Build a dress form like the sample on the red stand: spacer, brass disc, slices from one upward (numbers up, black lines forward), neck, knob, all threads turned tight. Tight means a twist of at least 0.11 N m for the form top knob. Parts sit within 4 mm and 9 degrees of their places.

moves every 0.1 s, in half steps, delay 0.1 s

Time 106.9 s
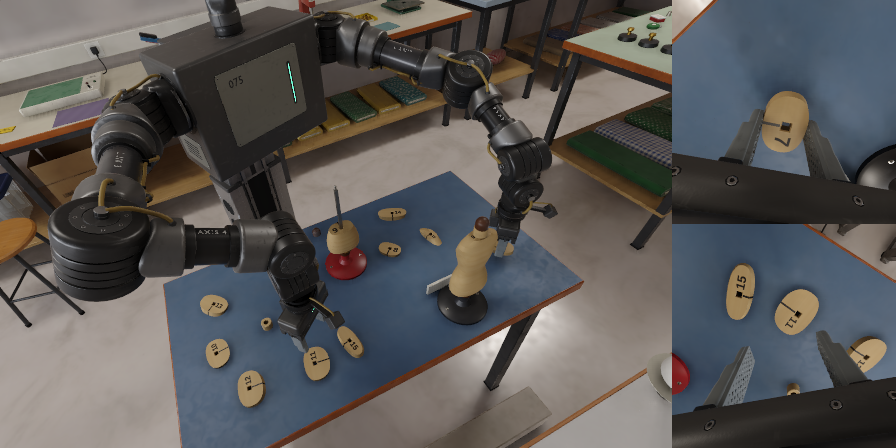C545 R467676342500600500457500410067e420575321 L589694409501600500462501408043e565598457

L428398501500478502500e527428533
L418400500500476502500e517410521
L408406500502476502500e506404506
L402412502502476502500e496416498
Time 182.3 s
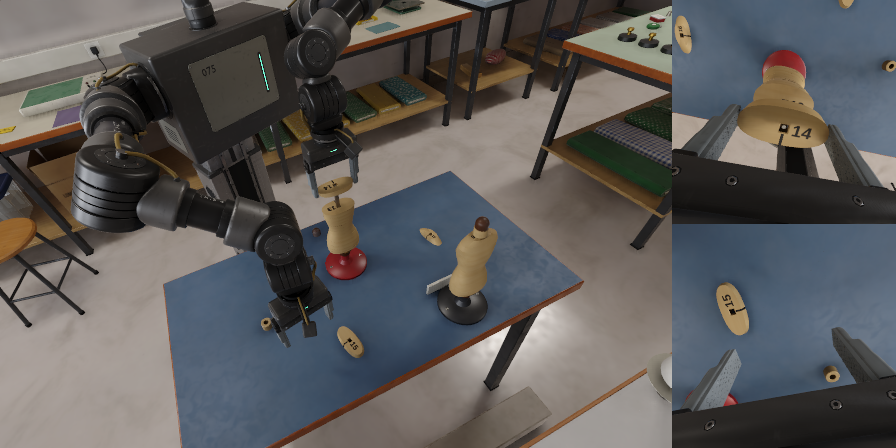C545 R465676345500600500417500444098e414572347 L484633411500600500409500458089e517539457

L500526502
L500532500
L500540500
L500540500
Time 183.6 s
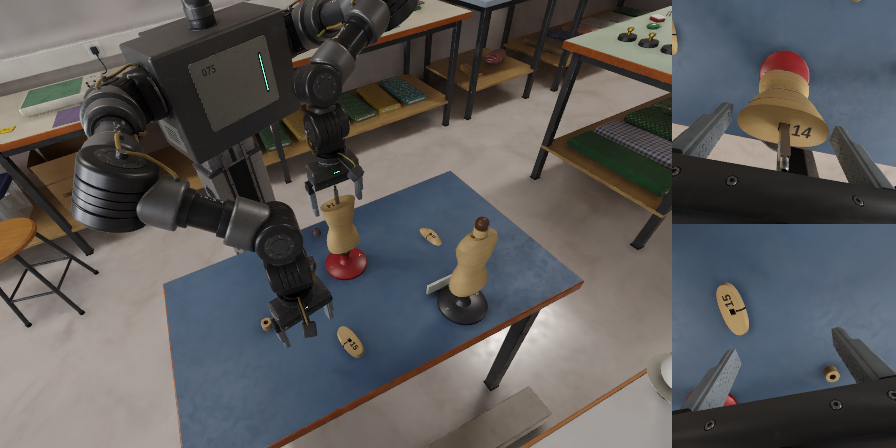C545 R465676345500600500417500444098e414572347 L484647411500600500409500458104e519549453

R510504502500476500500e506506502 L502474508
R518506505500454500500e512512505 L511460528
R526510509500436500500e520518509 L522454551
R536516512500424500500e533518517 L543468578e549464568
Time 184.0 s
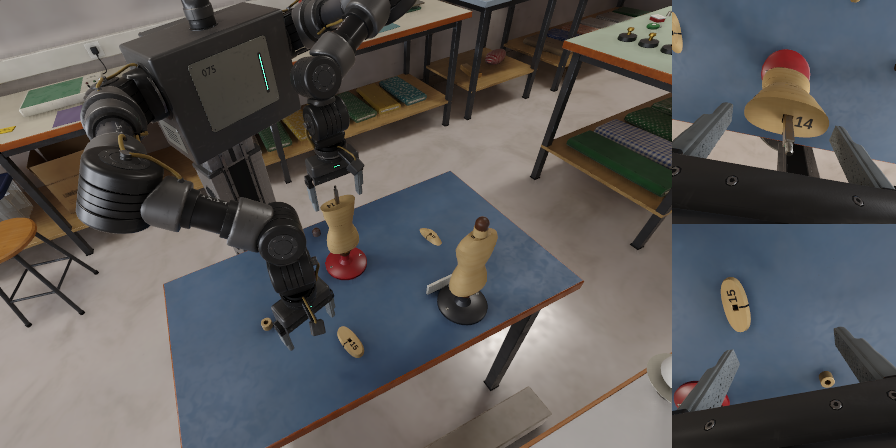C545 R467677345500600500427500431102e415574348 L485643413500600500409500458104e520546456

R541518514500422500500e541516524 L562496597e565482581
R544520512500422500500e541522524 L578524595500496502500
R542524512500422500500e541524524 L589546582500494500500
R540526510500422498500e537524524 L593562564502494500500
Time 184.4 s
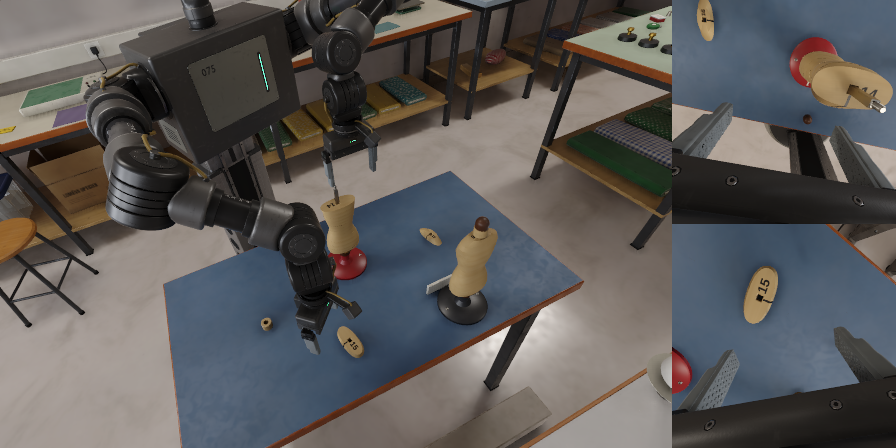C545 R475680347500600500474500404102e423578352 L496640430500600499410500457104e533542471

R538526510500422498500e537524526 L594570548502494500500
R532530509500422500500e535532528 L597578532500494500500
R530532509498426500500e531534527 L599580520500494498500
R522530507498444500500e519534521 L598582508500494498500
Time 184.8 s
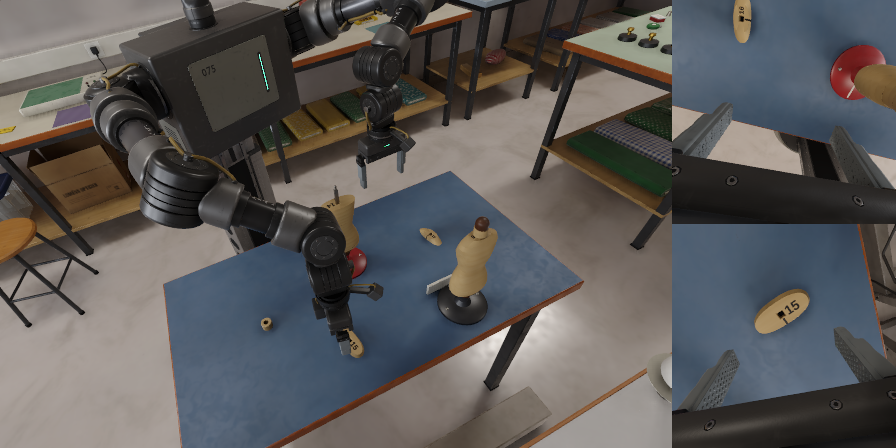C545 R482685349500600501522501402102e430583357 L514652440499600500411500454104e545553484

R514526503500464498500 L592580498500494500500
R504520500500482500500 L578570491500494500500
R500514498500494500500 L563554489500494498500e512556507
L541534488498494498500e508546504
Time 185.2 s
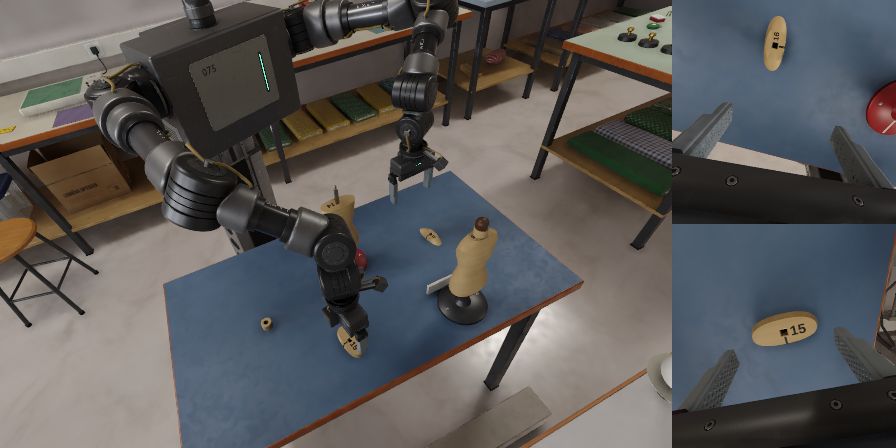C545 R486691350500600500555500417102e434589361 L535671441499600501414499450104e550565488

L524522491
L510508494
hold
L500498498
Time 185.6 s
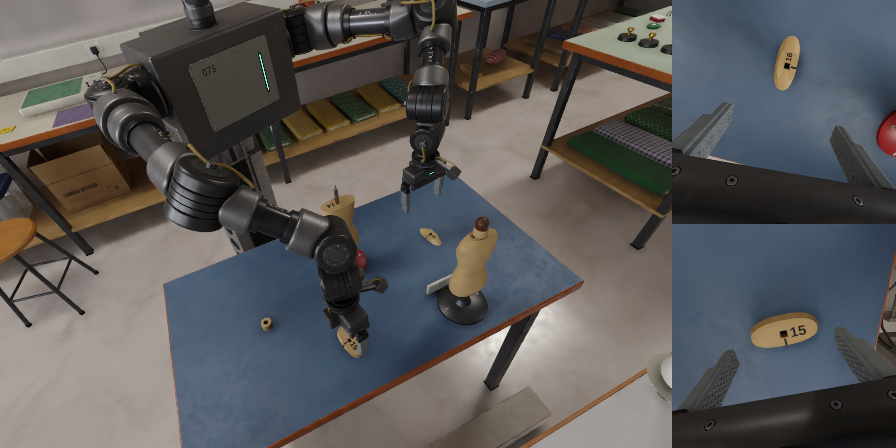C545 R486692350500600500555500417102e434589361 L541676439499600500415500448104e551572489

hold
hold
R500518502
R500536502
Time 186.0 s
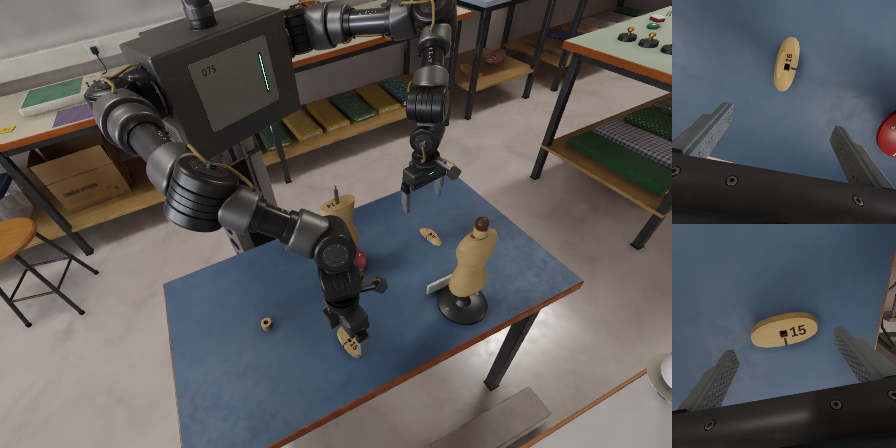C545 R486692350500600500555500417102e434589361 L541676439500600500415500448104e551572489

R500546502
R500542500e503544512
R500536500
R500524500
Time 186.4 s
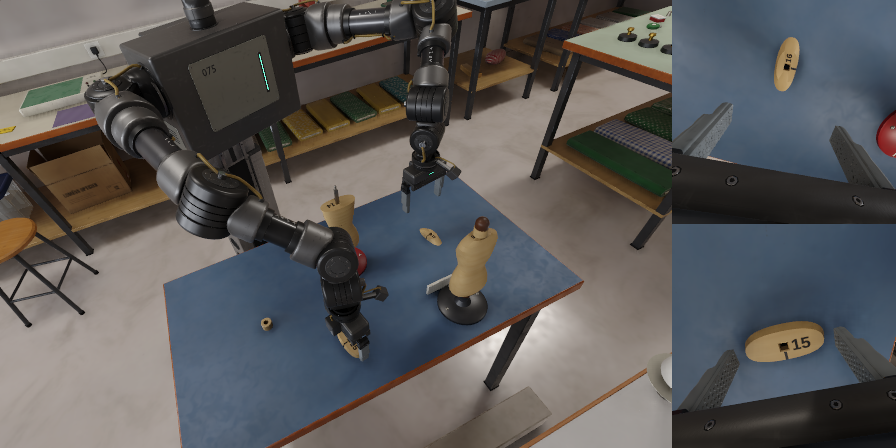C545 R486701350500600500555500417102e435596363 L541676439500600500415500448104e551571489

R500512500
hold
hold
hold
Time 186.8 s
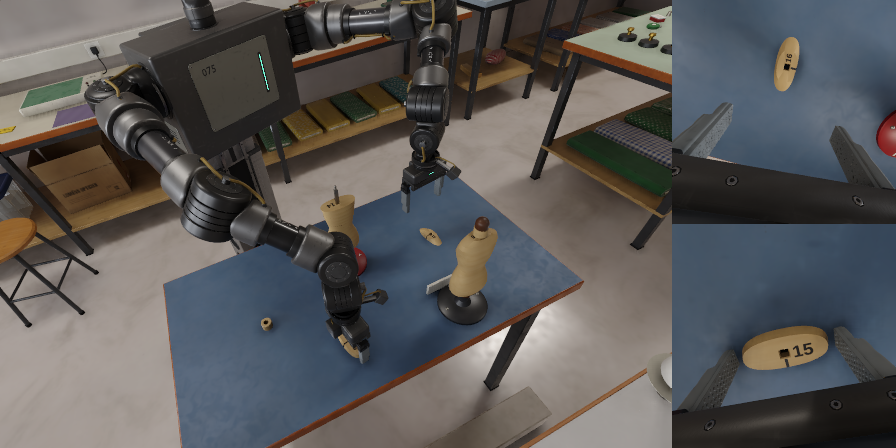C545 R486703350500600500555500417102e436600364 L541676439500600500415500448104e551571489

R500500500500500500481
hold
hold
hold
R500498500
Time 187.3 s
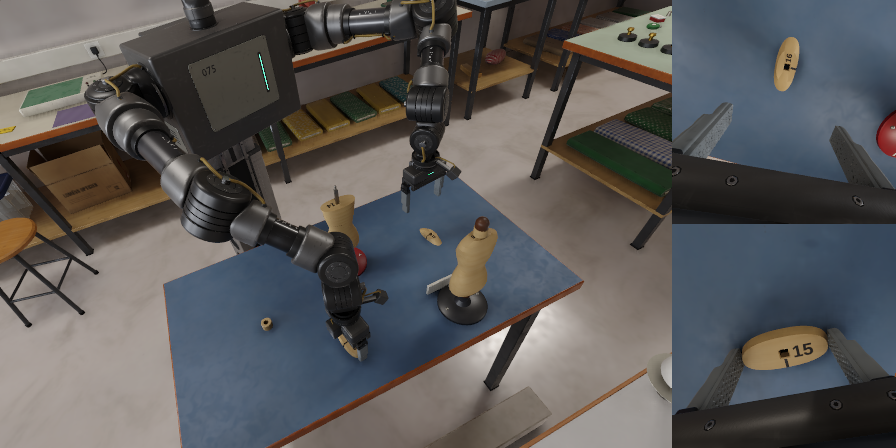C545 R486703350500600500555500417089e436600364 L541676439500600500415500448104e551571489

R500486500
R500470502
R500444508500510500500
R499420516500522500500
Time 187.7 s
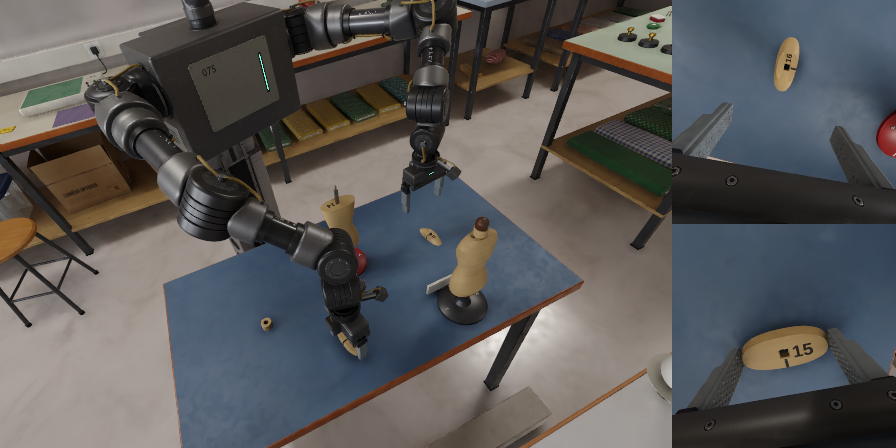C545 R486700350500600500555500417089e435597363 L541676439500600500415500448104e551571489

R497396528500542500500
R496382542502560500500
R498376554502572500500
R497378562502574502500e492418496
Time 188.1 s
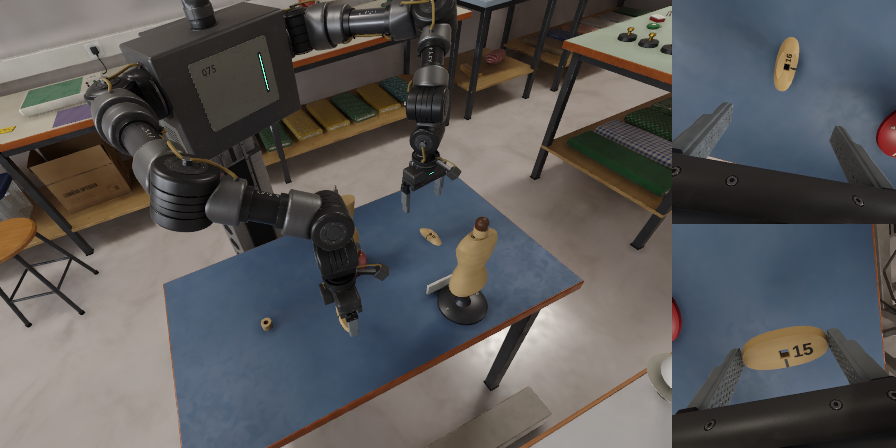C545 R486678357501600500525500403089e430585357 L541676439500600500415500448104e551572489

R499380570502574502500e504398510
R499386576502572502500e507392520
R496388582500574502500e505394526
R494392586502574502500e507400534
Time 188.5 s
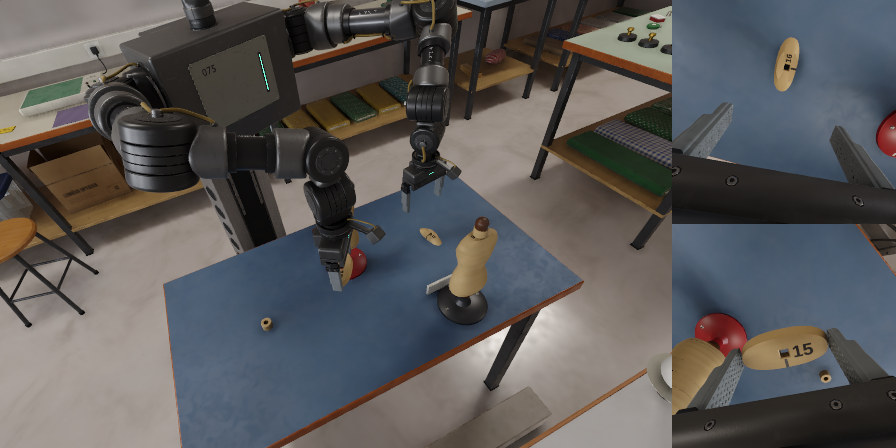C545 R486654371501600500474500403089e429566358 L541676439500600500415500448104e551571489

R496396590502574502500e506406540
R496402596502574502500e508414546
R496414604502574502500e512420555
R495428608502572502500e516436555
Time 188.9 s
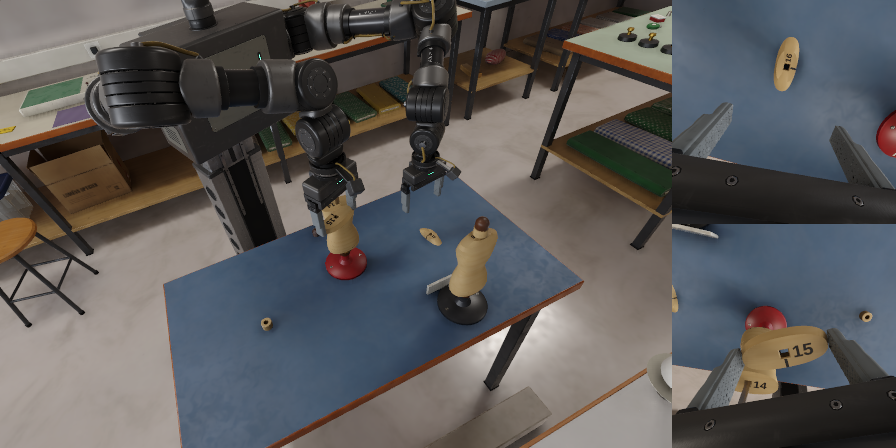C545 R485634389500600500429500429089e430547365 L541676439500600500415500448104e551572489

R496460598500556502500
R496490582500536500500
R498512554502516500500
R499516530
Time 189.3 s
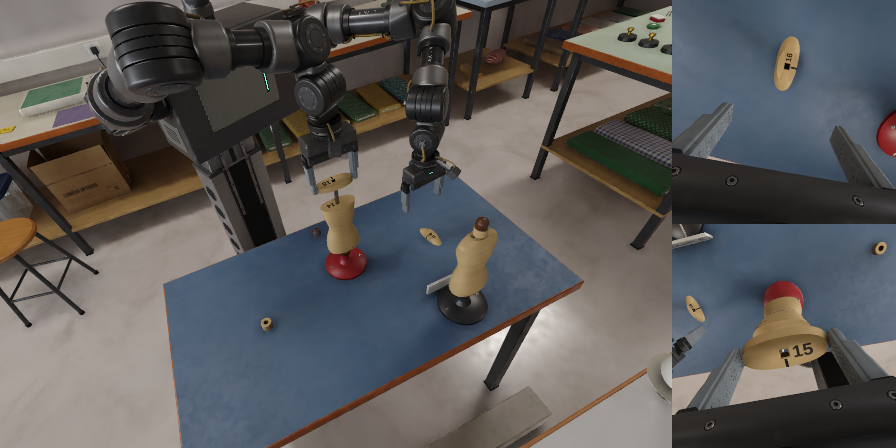C545 R484627406500600499410500456089e435539374 L541676439500600500415500448104e551572489

R499512512
hold
hold
hold
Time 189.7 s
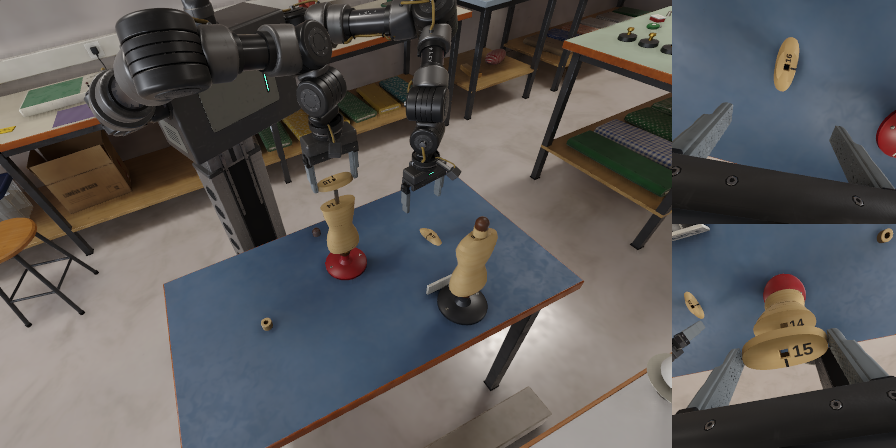C545 R484629410500600500409500458089e437541375 L541676439500600500415500448104e551572489

R500506500500502500500
R500514500
R500518500
R498518500
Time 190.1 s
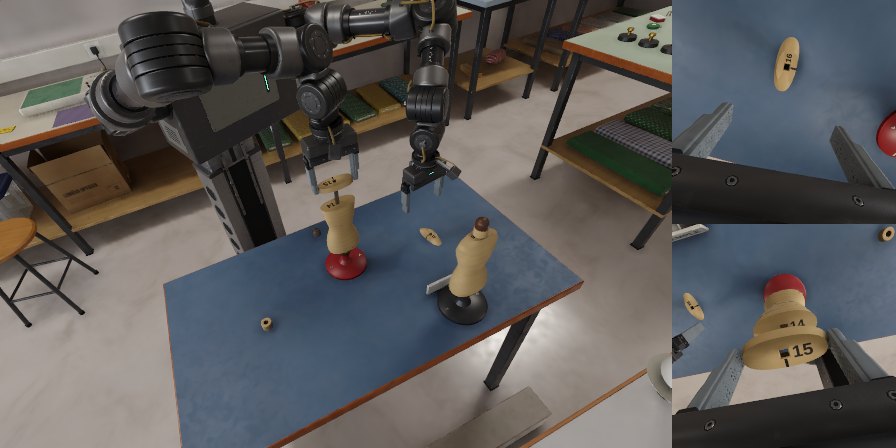C545 R485630410500600500409500459089e437541375 L541676439500600500415500448104e551572489

R498518502
R500520502
R500522500
R500526500
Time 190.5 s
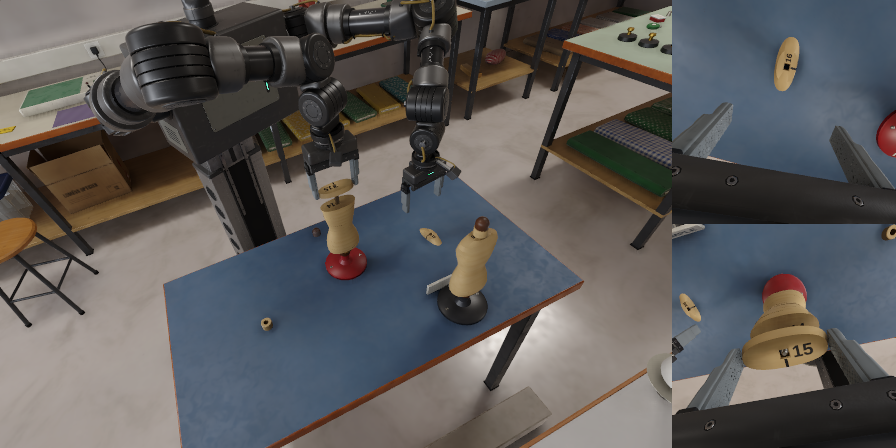C545 R484635410500600500409500459089e438544375 L541676439500600500415500448104e551572489

R500534500
R500536500
R500528500
R500518500
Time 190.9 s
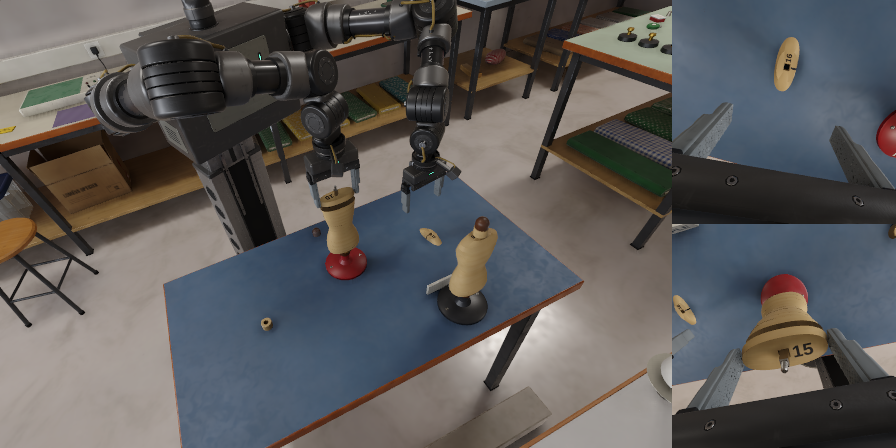C545 R484641410500600501409500459089e440549374 L541676439500600500415500448104e551572489

R500512500
R500510502498500500515
R500506500
R500502500
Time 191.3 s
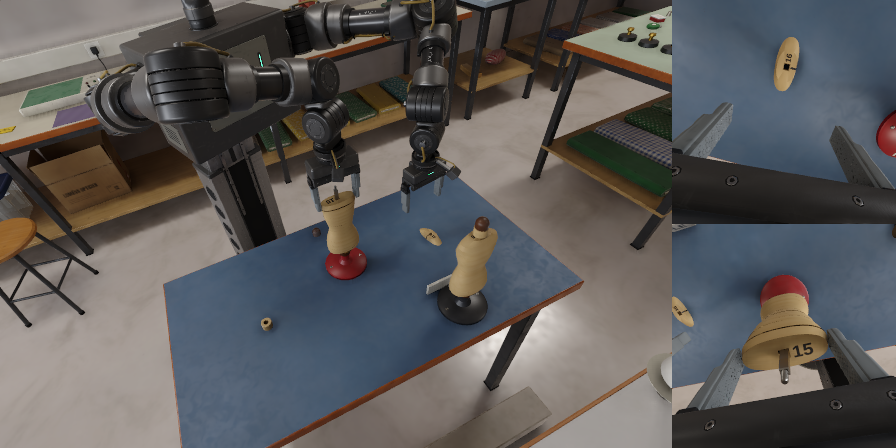C545 R484644410500600500409500459089e441551374 L541676439500600500415500448104e551572489

hold
hold
hold
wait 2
R498490500 L504508494500500500460
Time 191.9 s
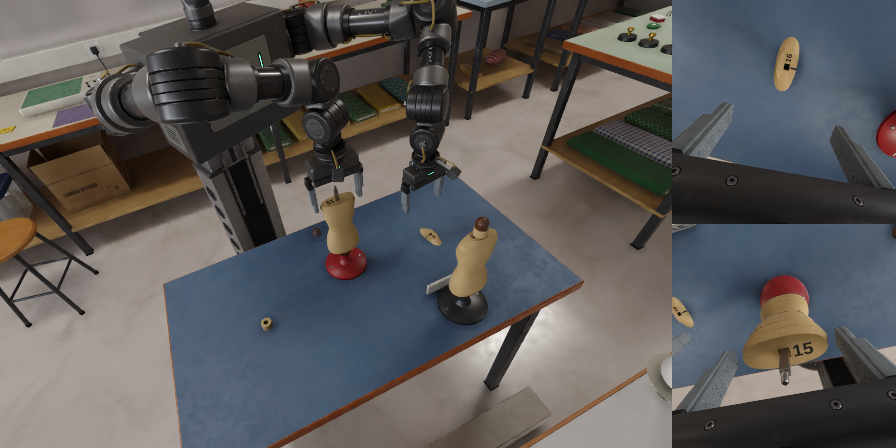C545 R484644410500600500409500459104e441551374 L541676439500600500415500448104e551572489

R496476496 L511518486500500500460
R491460478 L521534477500500500460
R480456457e459462474 L527548469500500500460
R459474432e442474451 L527558469500500500463
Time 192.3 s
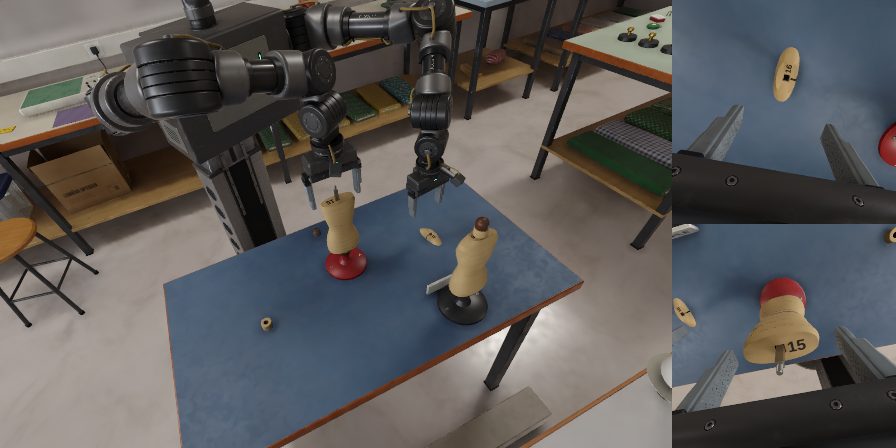C545 R483638408500600500409500459104e439548373 L544681435500600500415500448076e550574486

R442502415e433496435 L521556475
R432532411e431518429 L513544483
R427552417e433532433 L506528492
R425566431e435540437 L502512498
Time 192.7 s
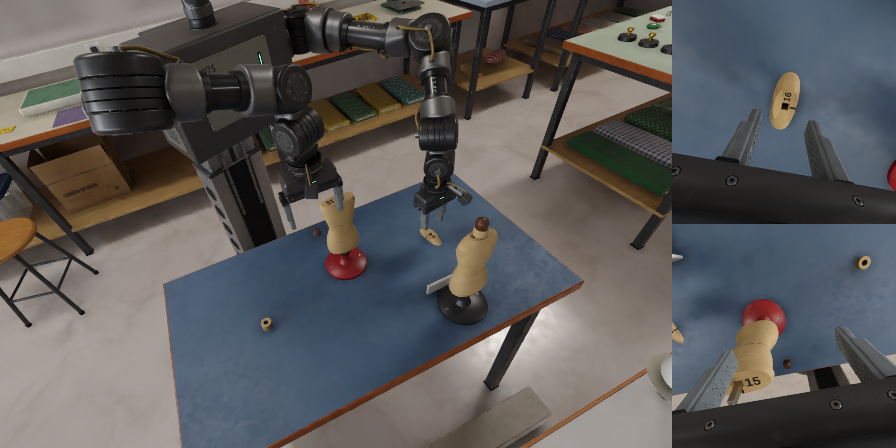C545 R473639393500600500409500459104e426546362 L548690431499600500415500448046e547583480

R426572441
R426576447 L500500502
R424582451
R426584457
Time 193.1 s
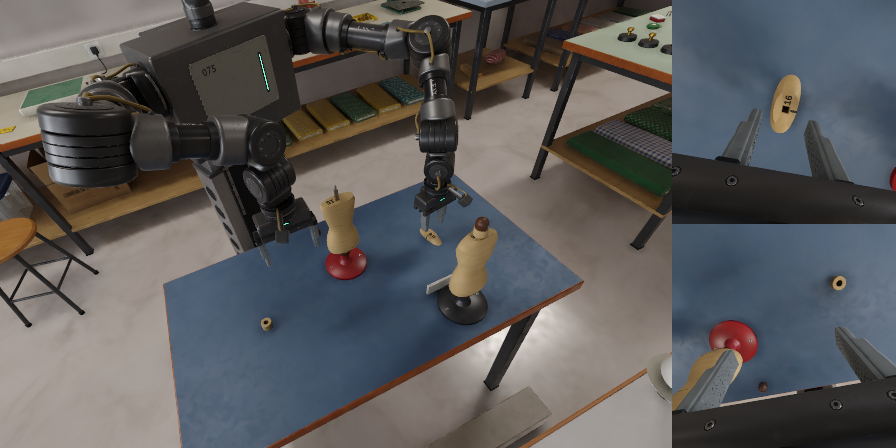C545 R456656379500600500409500459104e413556350 L548692431500600500415500448046e547584480

R429582465
R439570475500498500500
R451558484
R466540491
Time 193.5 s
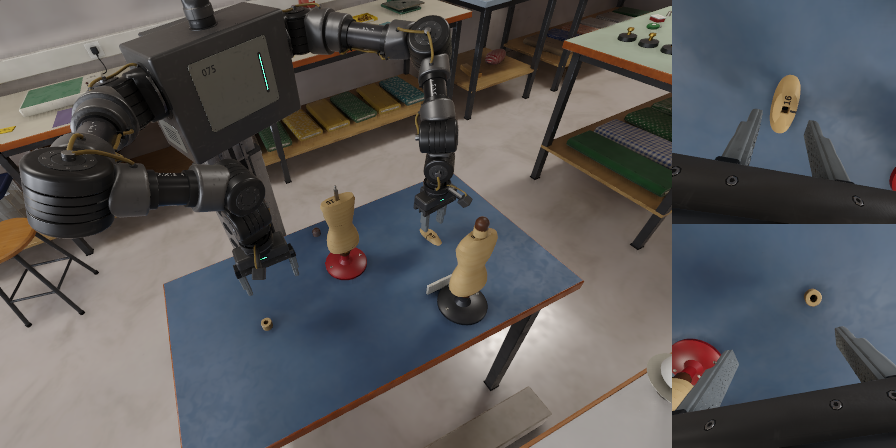C545 R442671373500600500409500458104e402569342 L548692431500600500415500448046e547584480

R480524493e488514495
R492510498e496500498 L500500500
R498502500
hold
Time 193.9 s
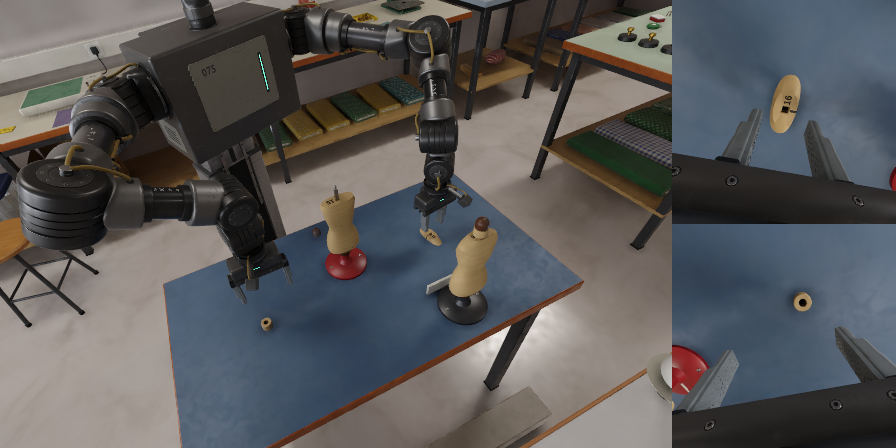C545 R439676371500600500409500458104e398573341 L548692431500600500415500448046e547584480

hold
hold
L500518500
L498536500
L498546500e494544494
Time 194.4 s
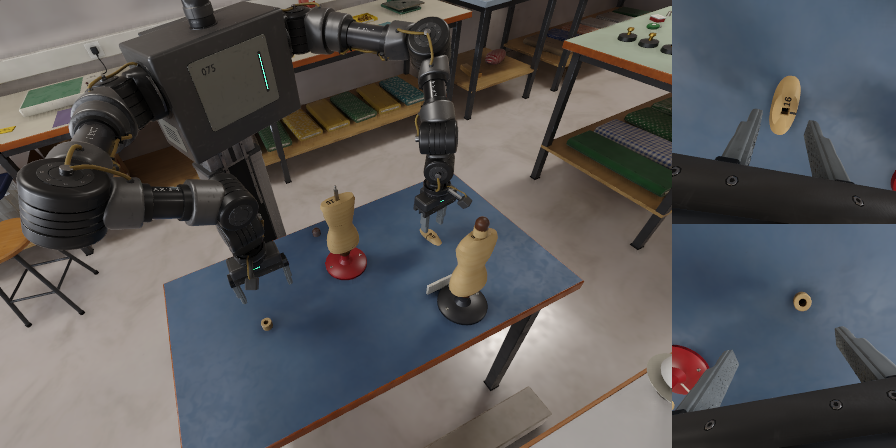C545 R438676372500600500409500458104e398572341 L548694431500600500415500448046e547585479

L500542498e494542498
L500534500e496536500
L500524500
hold
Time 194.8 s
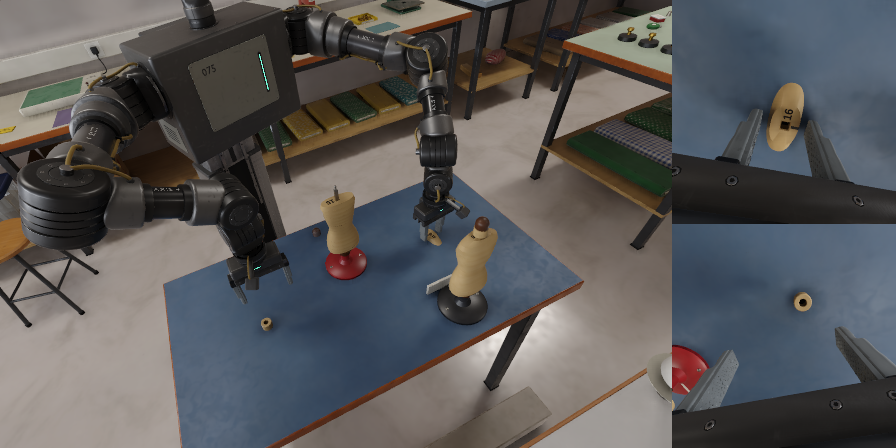C545 R439676371500600500409500458104e398572341 L548702431500600500415500448046e546593478

hold
L500500500
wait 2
L500500500500500500481
hold
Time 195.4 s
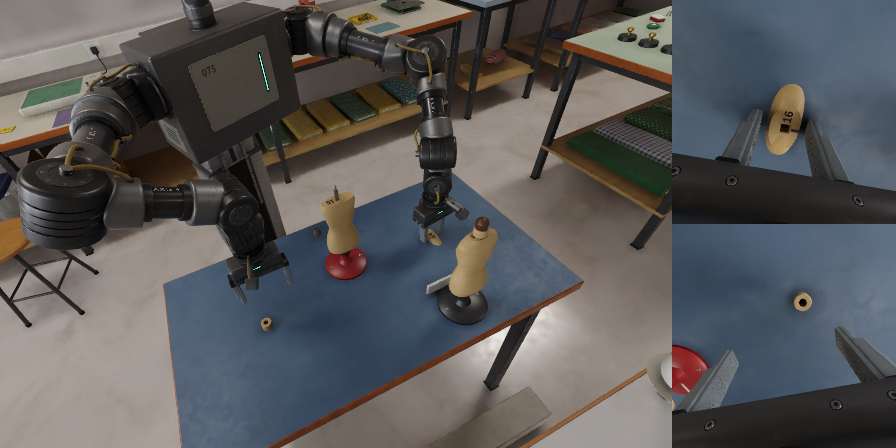C545 R438676371500600500409500458104e398572341 L548703431500600500415500448046e546594478

hold
hold
hold
L498500500500500500494
L498494500
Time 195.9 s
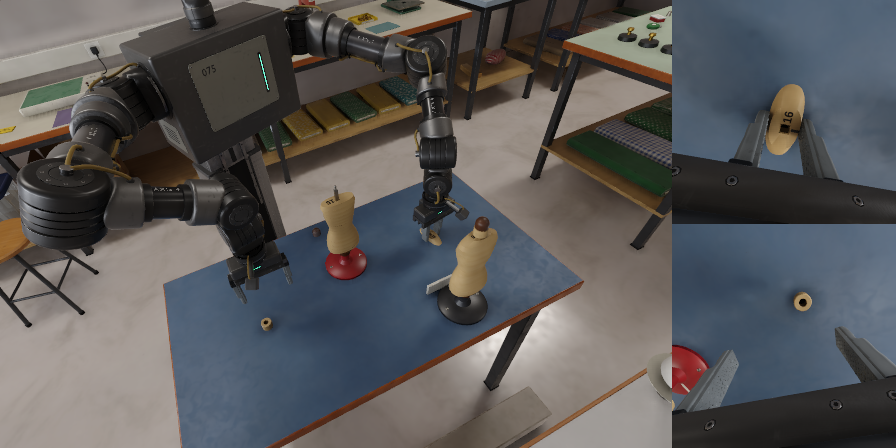C545 R438676372500600500409500458104e398573341 L548703431500600500415500448033e545594478

L498482500
L498462498500504500500
L492438498500512500500
L480416493500526500500
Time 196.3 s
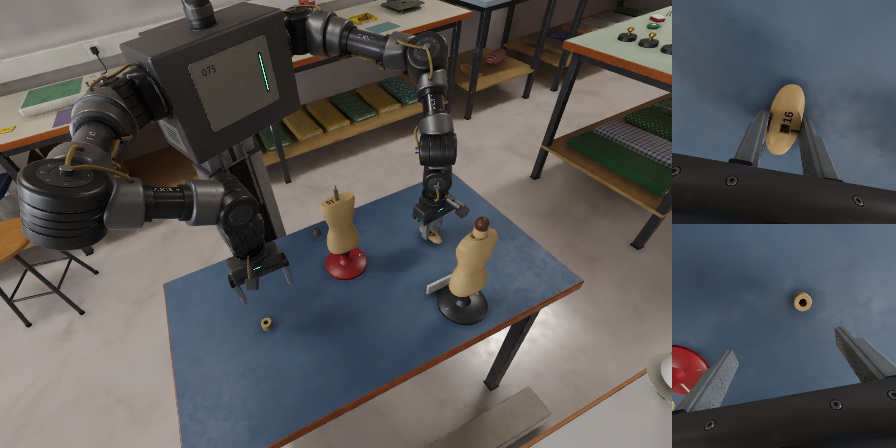C545 R439676371500600500409500458104e398573341 L547700430500600500414500448033e546592479

L466396491500544500500
L455390486502558500500
L447386482502564500500
L439392479502562500500
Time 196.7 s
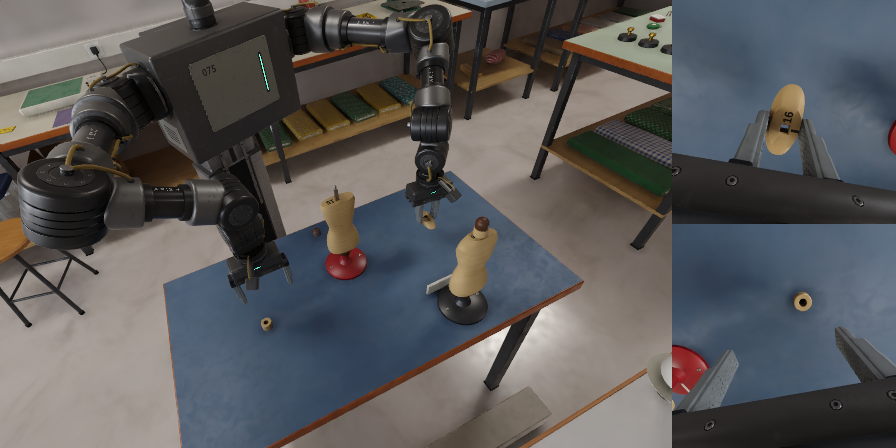C545 R439676372500600500409500458104e398573341 L542680428500600499403500474033e547577480

L435396479500562502500
L429398477502562502500e469414479
L427402475502562500500e461418472
L421404473502564500500e455418472
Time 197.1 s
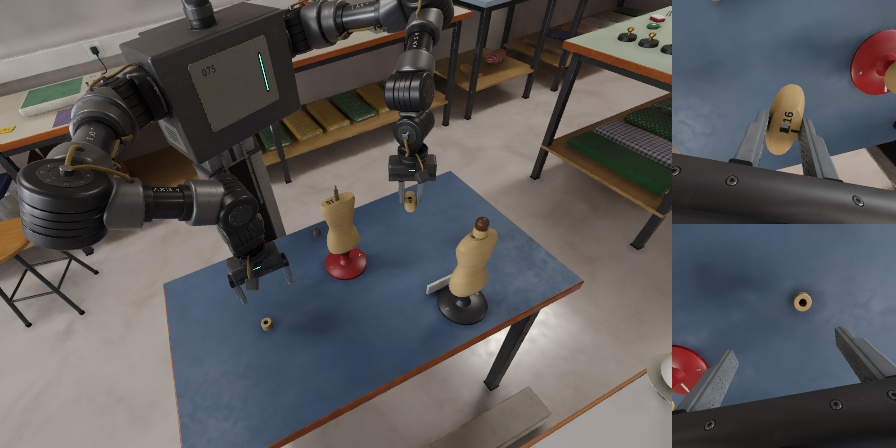C545 R438676371500600500409500458104e398573341 L529659424500600499402500518033e543559477

L419406473500564500500e453424474
L415412472500562502500e449428474
L411416470500562502500
L407426470502560502500
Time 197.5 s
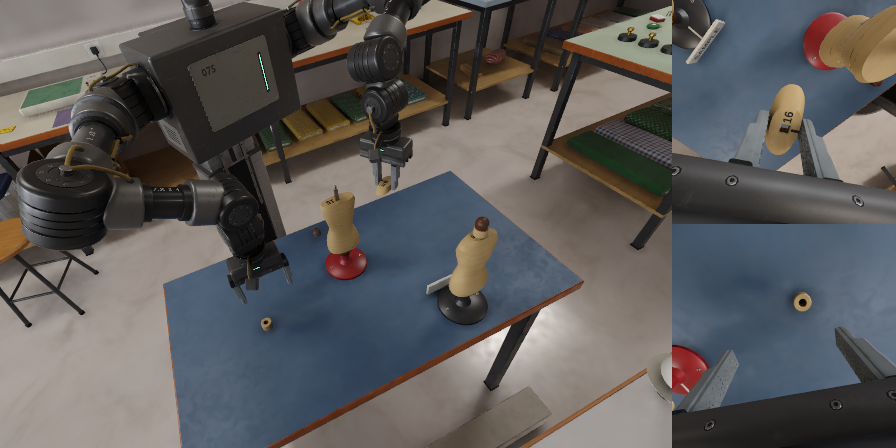C545 R438676371500600500409500458104e398572341 L512640419501600499419501559033e533543471

L405436468502560500500
L407458468500554500500
L419486473500538500500
L443508482500520502500
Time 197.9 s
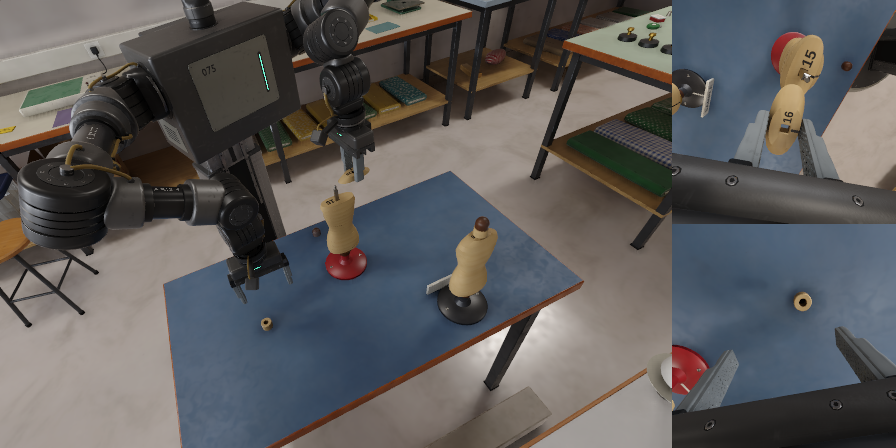C545 R438676371500600500409500458104e398572341 L493627413500600500450500587033e520533464

L466516489
L484514495
hold
hold
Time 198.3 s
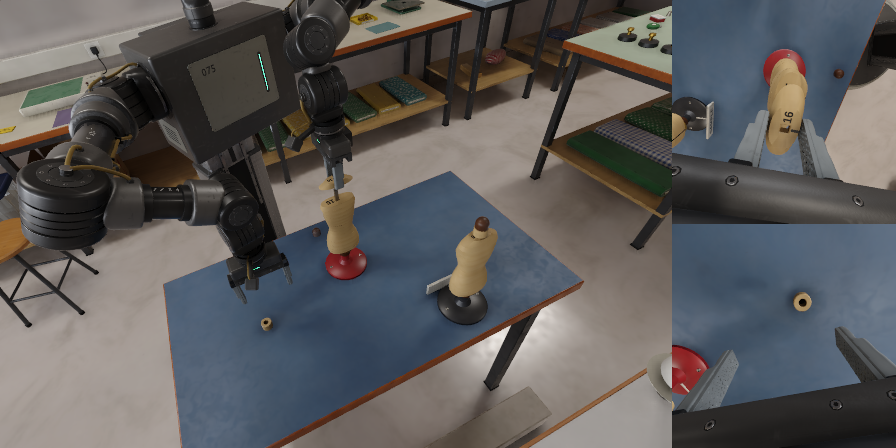C545 R438676371500600500409500458104e398572341 L485629410500600500458500591033e516534459

hold
L500500500
hold
L500508500
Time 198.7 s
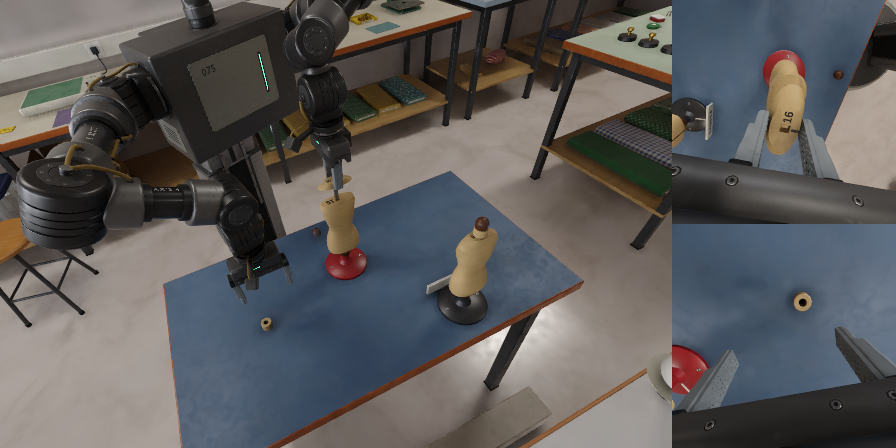C545 R438676371500600500409500458104e398572341 L484629410500600500458500591033e516535459

L500514502500502498500
L500518502
L500518502
L500518500
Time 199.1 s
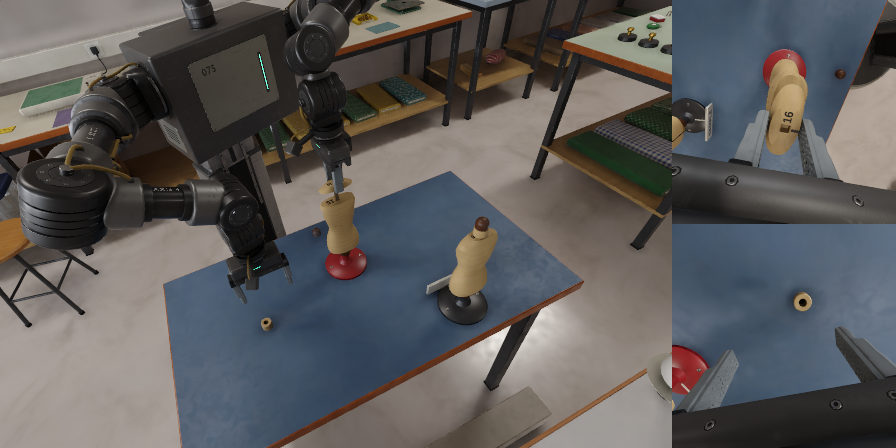C545 R438676371500600500409500458104e398572341 L484632410500600500459500591033e516536458

L500520500
L500522500
L500524500
L500526502
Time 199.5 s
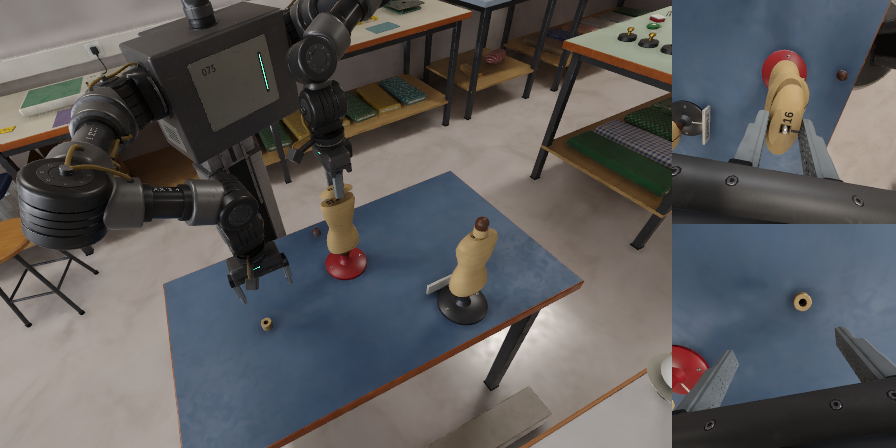C545 R438676371500600500409500458104e398572341 L484636410500600500459500591033e516539457

L500526500
L500520500
L500514500500500500515
hold
